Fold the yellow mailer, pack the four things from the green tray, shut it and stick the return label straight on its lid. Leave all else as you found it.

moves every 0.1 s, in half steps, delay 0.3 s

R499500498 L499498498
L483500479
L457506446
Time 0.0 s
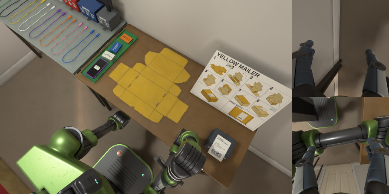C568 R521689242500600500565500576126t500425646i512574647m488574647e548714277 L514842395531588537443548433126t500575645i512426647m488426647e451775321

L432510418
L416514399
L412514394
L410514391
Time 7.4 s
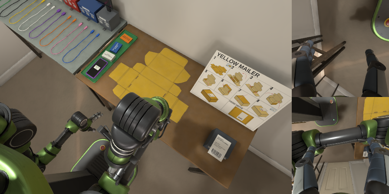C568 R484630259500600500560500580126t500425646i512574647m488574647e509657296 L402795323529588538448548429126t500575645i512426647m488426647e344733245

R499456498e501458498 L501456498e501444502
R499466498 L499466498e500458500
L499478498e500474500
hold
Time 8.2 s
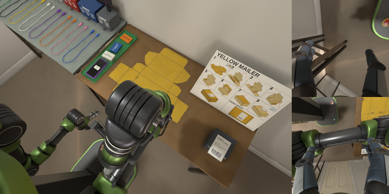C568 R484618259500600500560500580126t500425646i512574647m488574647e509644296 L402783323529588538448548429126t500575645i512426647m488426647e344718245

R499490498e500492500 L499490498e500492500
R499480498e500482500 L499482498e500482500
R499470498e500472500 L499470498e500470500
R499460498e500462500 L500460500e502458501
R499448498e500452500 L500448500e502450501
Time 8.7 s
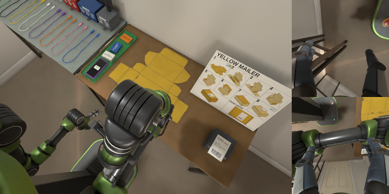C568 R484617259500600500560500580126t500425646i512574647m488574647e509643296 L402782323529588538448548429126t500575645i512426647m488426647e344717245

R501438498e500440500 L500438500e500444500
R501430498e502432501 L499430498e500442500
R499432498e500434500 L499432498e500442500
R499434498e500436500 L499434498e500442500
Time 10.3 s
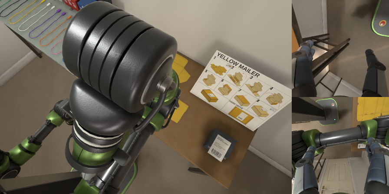C568 R484581259500600500560500580126t500425646i512574647m488574647e509607296 L402747323529588538448548429126t500575645i512426647m488426647e344683245

R499444498e500446500 L499446498e500444500
R499444498e500446500 L500444500e502444501
R499444498e500446500 L500444500e501444502
R499442498e500442500 L500440500e501444502
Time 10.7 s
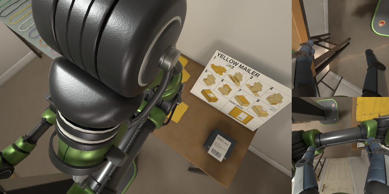C568 R484573259500600500560500580126t500425646i512574647m488574647e509600296 L402739323529588538448548429126t500575645i512426647m488426647e344676245

R499442498e500444500 L499442498e500444500
R499442498e500444500 L499442498e500444500
R499444498e500446500 L499444498e500444500
R499442498e500444500 L501442498e500444500
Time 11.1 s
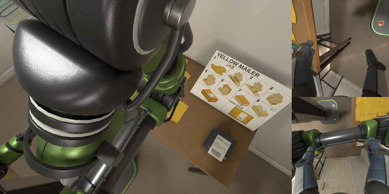C568 R484565259500600500560500580126t500425646i512574647m488574647e509591296 L402730323529588538448548429126t500575645i512426647m488426647e344667245

R499444498e500446500 L501442498e502444501
R499446498e500448500 L500446500e502444501
R499452498e500454500 L498452499e502444501
R499460498e500462500 L498460499e502450501
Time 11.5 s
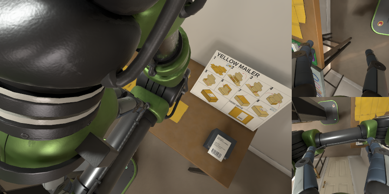C568 R484556259500600500560500580126t500425646i512574647m488574647e509582296 L402721323529588538448548429126t500575645i512426647m488426647e344658245

R499472498 L499470498e500464500
R499482498 Le499480502
hold
hold
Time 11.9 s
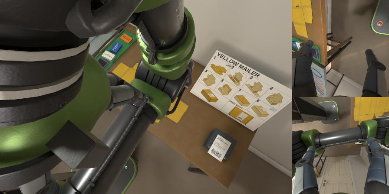C568 R484548259500600500560500580126t500425646i512574647m488574647e509575296 L402714323529588538448548429126t500575645i512426647m488426647e344649245

hold
hold
hold
R497500495
R497500495498500501500
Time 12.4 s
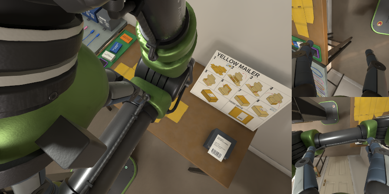C568 R484547259500600500560500580126t500425646i512574647m488574647e509573296 L402712323529588538448548429126t500575645i512426647m488426647e344647245

R496502493493502504500
R497504489486502506500
R496506486481504509500
R495506482476504512500
R495506480469506514500
R494504477464506517500
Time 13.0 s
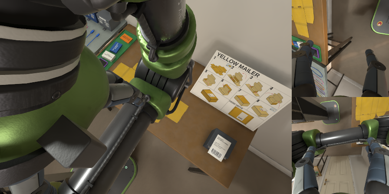C568 R484547258498600497560504580126t500425646i512574647m488574647e509574296 L402712323529588538448548429126t500575645i512426647m488426647e344647245

R494502476457508519500
R495500474452508522500
R495496474448508523500
R497492474443508525500
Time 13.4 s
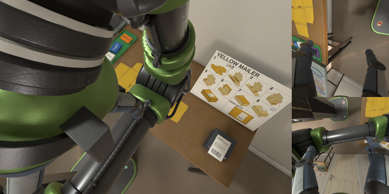C568 R483548255490598481561520576126t500425646i512574647m488574647e509581295 L402712323529588538448548429126t500575645i512426647m488426647e344647245

R500486477438506528500
R505480483433506531500
R509476490428506534500
R515470498424504535500
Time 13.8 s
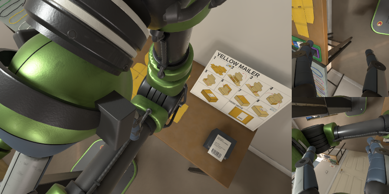C568 R482548251477587457560547564126t500425646i512574647m488574647e508593291 L402712323529588538448548429126t500575645i512426647m488426647e344647245

R523468507419502537500
R532466518416500541500
R543468531413500544500
R554472544410498545500
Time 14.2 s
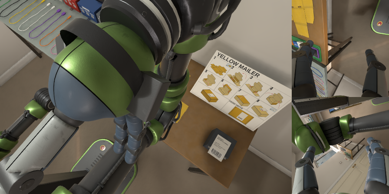C568 R483544248462560429550577538126t500425646i512574647m488574647e506609284 L402712323529588538448548429126t500575645i512426647m488426647e344647245

R567480556409494551500
R581490567412496560500
R598500573417504578500
R614510576425522597500
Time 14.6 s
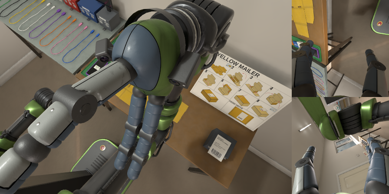C568 R490537253453504412527596491126t500425646i512574647m488574647e499631269 L402712323529588538448548429126t500575645i512426647m488426647e344647245

R622518576428540606500
R624528577427556602500
R619540579424562593500
R612558588415562580500
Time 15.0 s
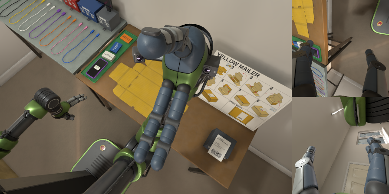C568 R506535265462448424483585450126t500425646i512574647m488574647e489646252 L402712323529588538448548429126t500575645i512426647m488426647e344647245

R601582597408556569500
R588608606399546557500
R571636616389532546500
R552660625386514536500
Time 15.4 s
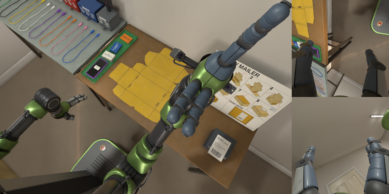C568 R524539277477412459435545438126t500425646i512574647m488574647e481653240 L402712323529588538448548429126t500575645i512426647m488426647e344647245

R535676633391494532500
R525684638402474537500
R524686644415462544500
R527686641424458555500
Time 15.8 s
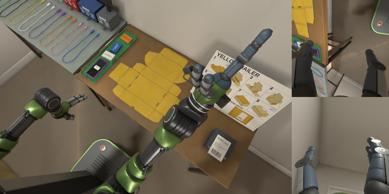C568 R539562299505403524418483446126t500425646i512574647m488574647e468658224 L402712323529588538448548429126t500575645i512426647m488426647e344647245

R531688632430464565500
R532692615432470570500
R527694595434480573500
R523694573434488571500
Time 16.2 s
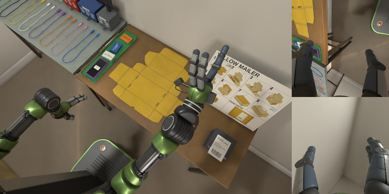C568 R544592323517427566438439450126t500425646i512574647m488574647e467658223 L402712323529588538448548429126t500575645i512426647m488426647e344647245

R516690552435494569500
R512682530436500565500
R507674512436506563500
R503662497438510557500
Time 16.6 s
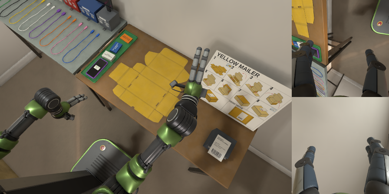C568 R549624339530465588474408472126t500425646i512574647m488574647e471657227 L402712323529588538448548429126t500575645i512426647m488426647e344647245

R499650483442514552500
R496634472443516546500
R494620463447518541500
R491604458450518538500
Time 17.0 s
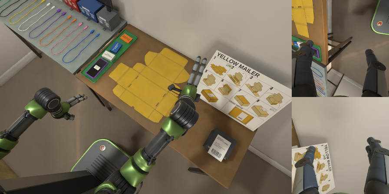C568 R551650342537502593504400501126t500425646i512574647m488574647e473656230 L402712323529588538448548429126t500575645i512426647m488426647e344647245

R492590456455518533500
R492576456459518528500
R491564458464516523500
R490550462468514518500
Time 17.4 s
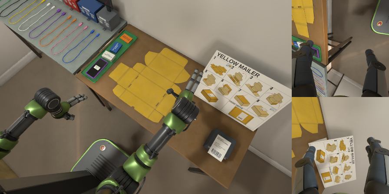C568 R550673336541541582531410530126t500425646i512574647m488574647e476655234 L402712323529588538448548429126t500575645i512426647m488426647e344647245

R491538466473512515500
R491530473478508510500
R493520479485506508500
R497512487490504506500
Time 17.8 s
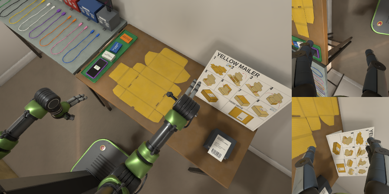C568 R549683330541559570544420542126t500425646i512574647m488574647e478655236 L402712323529588538448548429126t500575645i512426647m488426647e344647245

R498504493
hold
hold
hold
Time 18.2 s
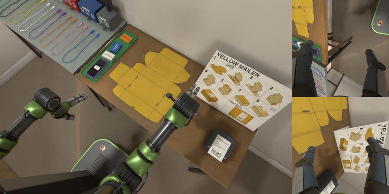C568 R548687326540568562550427547126t500425646i512574647m488574647e478654237 L402712323529588538448548429126t500575645i512426647m488426647e344647245

hold
hold
R499498498
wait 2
R503510505t500506500i500494500m500494500 L526504534504500495500t500494500i500506500m500506500
R510522515t500512500i500488500m500488500 L551508569507498491500t500488500i500512500m500512500
R514532523t500511500i500489500m500489500 L572510599508498488500t500488500i500511500m500511500
R520536526t500511499i500490499m500490499 L581512610510498488500t500489500i500511500m500511500
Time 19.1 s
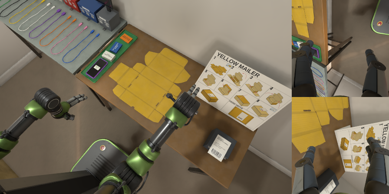C568 R548688326540569561551428548126t500425646i512574647m488574647e479654237 L402712323529588538448548429126t500575645i512426647m488426647e344647245

R518538524t500511500i500489500m500489500 L582512615510498488500t500489500i500511500m500511500
R518536524t500511500i500489500m500489500 L580510614510498488500t500489500i500511500m500511500
R518536524t500512500i500488500m500488500 L577508615508498488500t500489500i500511500m500511500
R516536523t500511500i500489500m500489500 L577508615507498490500t500489500i500511500m500511500
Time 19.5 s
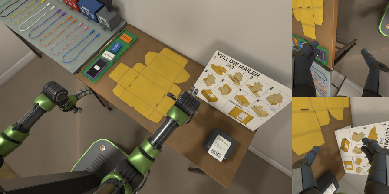C568 R550692329540569561551428548105t500438646i512560647m488560647e480653239 L411714336533585542451553431105t500561646i512440647m488440647e352652255

R518536524t500511500i500489500m500489500 L577510617507498490500t500489500i500511500m500511500
R518538524t500512500i500488500m500488500 L577510617507498491500t500489500i500511500m500511500
R518538524t500512500i500488500m500488500 L576510619507498491500t500489500i500512500m500512500
R518538524t500502500i500498500m500498500 L576508619507498491500t500496500i500503500m500503500
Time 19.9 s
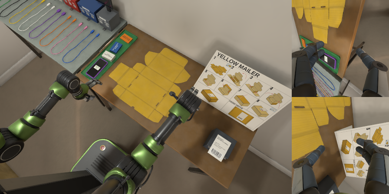C568 R554699333540569561551428548073t500454646i512544647m488544647e484651243 L426716357538580546456559433074t500546646i512455647m488455647e365658273

R517538521t500510498i500492499m500492499 L574508619507498491500t500493498i500506499m500506499
R517538521t500502500i500498500m500498500 L573508618505498491500t500496500i500504500m500504500
R517540521t500510498i500492499m500492499 L573508618505498491500t500496500i500505500m500505500
R516540523502500501500t500501500i500498500m500498500 L574506619505498491500t500493499i500506499m500506499
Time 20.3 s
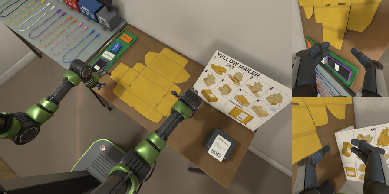C568 R556705337540569561551428548052t500465646i512534647m488534647e486649246 L437718373541577549459563434053t500536646i512465647m488465647e374658286

R515542521t500505499i500495499m500495499 L574506619507498491500t500499500i500502500m500502500
R513542520t500498501i500501500m500501500 L574506619507498491500
R512542518 L577504615507498491500
R508544515t500497501 L575506609507498491500
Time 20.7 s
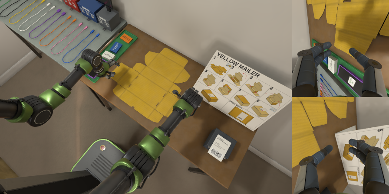C568 R559711341540569561551428548039t500472644i512529646m488529646e490647251 L450719392544574551463567436042t500530645i512470646m488470646e385655303

R506546510501500498500 L555518576504498493500
R501548502 L530530542
R501544498 L509536513
R497534497 L500532500
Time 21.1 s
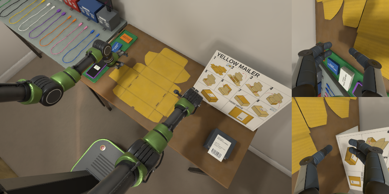C568 R562719345539568561551428547042t500470645i512529646m488529646e495642256 L464721413547569555467571438042t500530645i512471647m488471647e400642326

R497526497 L499526498
R497520497 L499520496
hold
hold
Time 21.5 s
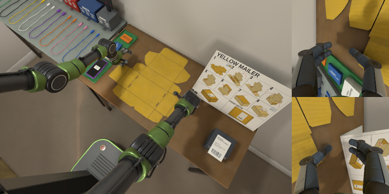C568 R562726345540568562550428547042t500470645i512529646m488529646e497640259 L466726417548569555468572438042t500530645i512471647m488471647e403638331

L497504497
Rt500497501
Rt500496501 Lt500504501
Lt500505501
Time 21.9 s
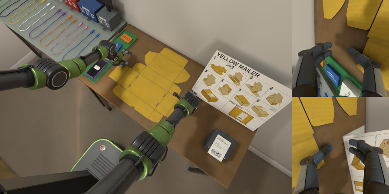C568 R562728345540568562550428547040t500472645i512529646m488529646e498638260 L466728417548569555468572438039t500527645i512471647m488471647e404636333

Rt500495501 L497502497t500506502
R496500493 L494500490
R494498486t500494501 L490498485t500507502
R489498480t500494501 L488498478t500507501
R485498473t500494501 L481500472t500508501
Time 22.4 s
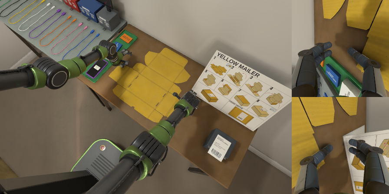C568 R562728345540568562550428547040t500472645i512529646m488529646e498638261 L466728417548569555468572438039t500527645i512471647m488471647e404636333

R471500454498500501500t500493501 L470500452t500508501
R459500430497500503500 L459502432498500501500
R449502415494500507500 L449502415493500504500t500507501
R445502408492502508500 L446504410488500505500
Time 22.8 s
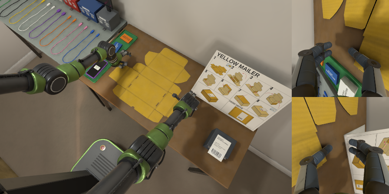C568 R561728343540568562550428547042t500471645i512529646m488529646e496641257 L465728414548568555468572438041t500529646i512471647m488471647e401640329

R446504410488502511500 L448504412485500508500t500507501
R449504415485502515500 L451504417481500509500
R454504420485500517500 L455506423478500510500
R459506426484500518500 L458506430478500510500
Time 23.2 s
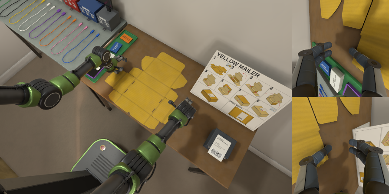C568 R552728329537572559553432550043t500470645i512529646m488529646e485651244 L457728401546572552467568435042t500530646i512471647m488471647e392650314

R463506433482500518500 L462506437478500510500
R466506443482500518500 L464506442478502510500t500507500
R472506451485500517500 L470506452480502511500
R476504460485500515500 L476506460483502510500
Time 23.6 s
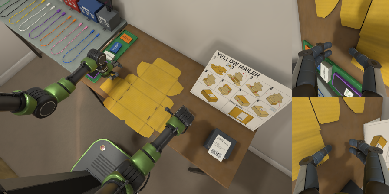C568 R546728318532578553559440554043t500470645i512529646m488529646e481653238 L451728391542579545464560429042t500530646i512471647m488471647e388653309

R482504470488500511500 L482506470486500506500t500506501
R488504478492500508500 L488504478490500506500
L492504485
Rt500494501
